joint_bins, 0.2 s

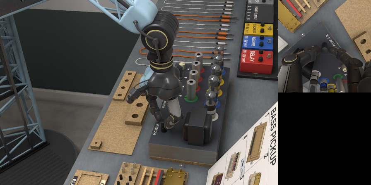R joints 8 60 31 78 -35 51 -140, 847 141 94, 0 0 -100, -99 14 0, 20, tips 0 -23 176, 30 122 159, 0 21 178, -30 123 158. Torso joints 667. Camera 1507 -495 867, -62 52 -59, 68 73 -7

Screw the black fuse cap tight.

133 130 136 129 121 130 97 4 128 129 128 128 128 128 128 127 128 128 128 128 128
